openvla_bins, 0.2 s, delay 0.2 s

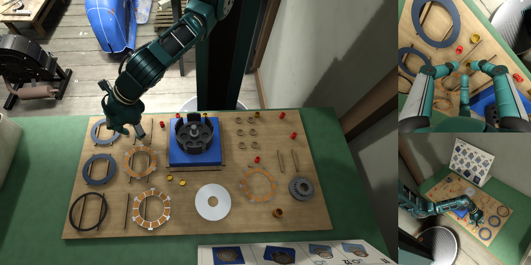R -196 -9 648, -7 48 87, 97 -18 17, 26, tips 0 -21 152, 19 11 152, -18 11 152. Base. Camera 1450, -1 -46 -89

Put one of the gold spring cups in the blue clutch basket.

128 129 130 128 128 128 46 128 128 128 128 128 128 128 128 128 128 128 128
